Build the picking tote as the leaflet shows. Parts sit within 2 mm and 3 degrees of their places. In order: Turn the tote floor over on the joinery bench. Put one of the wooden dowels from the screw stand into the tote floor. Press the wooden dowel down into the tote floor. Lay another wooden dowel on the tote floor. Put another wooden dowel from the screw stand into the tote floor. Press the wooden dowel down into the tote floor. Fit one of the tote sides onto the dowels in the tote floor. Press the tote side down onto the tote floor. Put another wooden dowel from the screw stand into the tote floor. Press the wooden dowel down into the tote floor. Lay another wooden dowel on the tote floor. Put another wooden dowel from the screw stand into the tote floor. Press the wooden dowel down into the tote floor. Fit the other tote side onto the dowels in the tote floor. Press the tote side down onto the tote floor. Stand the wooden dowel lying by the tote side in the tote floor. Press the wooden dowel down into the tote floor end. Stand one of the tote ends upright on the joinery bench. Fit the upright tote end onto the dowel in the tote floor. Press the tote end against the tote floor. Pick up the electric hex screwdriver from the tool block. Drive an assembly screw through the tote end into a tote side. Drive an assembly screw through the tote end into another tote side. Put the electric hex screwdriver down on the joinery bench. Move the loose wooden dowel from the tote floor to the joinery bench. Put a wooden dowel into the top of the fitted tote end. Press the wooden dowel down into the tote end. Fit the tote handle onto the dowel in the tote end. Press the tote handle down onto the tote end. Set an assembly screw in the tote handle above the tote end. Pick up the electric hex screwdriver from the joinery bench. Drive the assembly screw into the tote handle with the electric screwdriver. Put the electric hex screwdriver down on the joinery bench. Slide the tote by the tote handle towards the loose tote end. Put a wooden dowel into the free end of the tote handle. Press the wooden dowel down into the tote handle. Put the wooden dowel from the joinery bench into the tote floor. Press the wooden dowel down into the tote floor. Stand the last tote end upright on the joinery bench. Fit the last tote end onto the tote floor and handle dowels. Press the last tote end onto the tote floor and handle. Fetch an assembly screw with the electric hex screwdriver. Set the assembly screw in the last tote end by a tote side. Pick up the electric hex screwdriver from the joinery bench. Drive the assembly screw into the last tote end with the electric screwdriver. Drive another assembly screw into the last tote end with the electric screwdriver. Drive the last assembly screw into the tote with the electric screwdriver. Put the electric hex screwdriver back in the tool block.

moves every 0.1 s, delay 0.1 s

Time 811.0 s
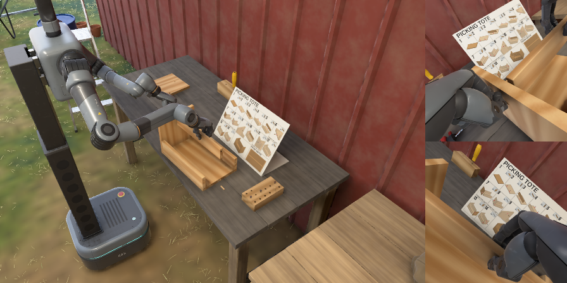C541 R485768567497600504572499569011t513533623i525561625m506560624r486559620e400705493 L443772614508597476403501474000t535438603i525458564m506460565r487462559e339731668

Lt503493497
Lt503493496
Lt503493496
L504500495t503493496
hold
Lt503492495
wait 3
Lt503493495
hold
R496500506 L502499497e505497501
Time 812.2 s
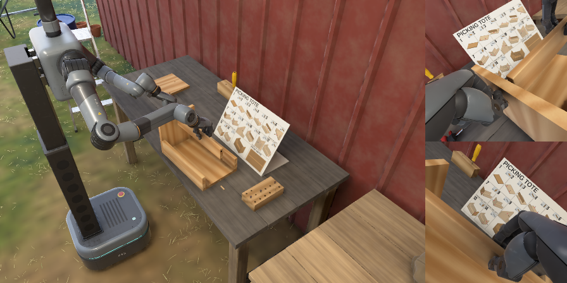C541 R485768567497600505572499569011t513533623i525561625m506560624r486559620e400706493 L443772615508597476403501474000t537436602i525456564m506460565r487462559e339731668

R498500501500500500500t511548472i498471486m500486494 L499499500500500500500t503492495e501498503
R499500500t504523491i499486495m500494497r500497499 L499498500
Rt499500500i500501500m500499500r500500499 L499498500
Rt500499500m500501500r500501500 Lt501495495
Rt500499500i500502500m500502500r500502500 Lt500495495i500500499
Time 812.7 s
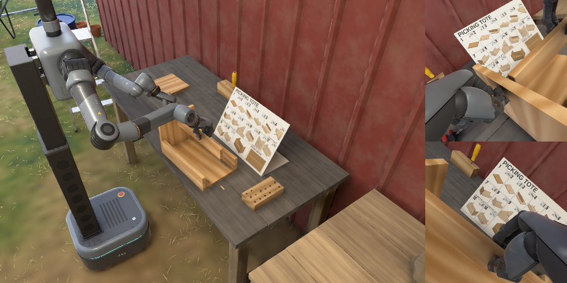C541 R485768567498600505573499569015t512530623i525562625m506561624r486560620e399705493 L443772615508597476404501474000t540433601i525456564m506460565r487462559e339731669

Rt500500499i500502500m500502500r500503500 Lt499496495
Rt500498499i500504500m500504500r500504500 Lt498497496
Rt503492500i501508500m500509500r499509500 Li500499500
Rt504486500i501512499m500514500r499513501 Lt498500499
Ri501510499m500512500r499512501 Lt498504502
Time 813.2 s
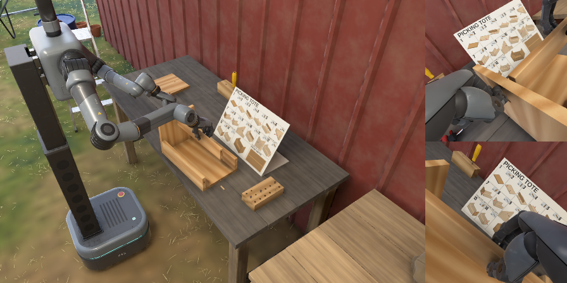C541 R484768567497600505572499569028t514524623i525569625m506568624r486567620e399705493 L443772615508597476403501474000t539431598i525455563m506460565r487462559e339731669

Rt502494500m500506500 Lt498505503
Rr500503500 Lt500505503
R500499500 L500500500t499503502
R500491499
R500479499 Lt499500501i500502501
